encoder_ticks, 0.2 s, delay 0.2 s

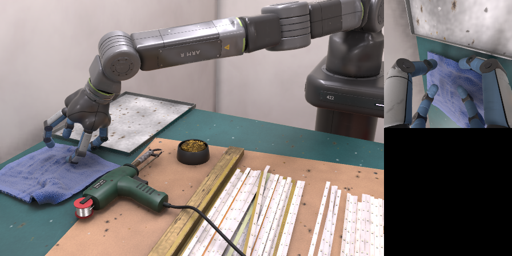R joints 13 88 -79 35 -121 -58 89, 624 -485 25, 9 -54 -84, 65 67 -36, 60, tips 0 -37 146, 38 -1 146, -2 39 146, -39 0 146. Camera 1301 165 472, -81 -42 -41, -46 89 -1
2193,3053,1152,2451,675,1386,3058,60,0,-37,146,38,-1,146,-2,39,146,-39,0,146

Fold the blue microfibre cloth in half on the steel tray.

2174,3053,1155,2483,678,1397,3047,48,0,-30,146,31,0,146,0,34,146,-32,0,146
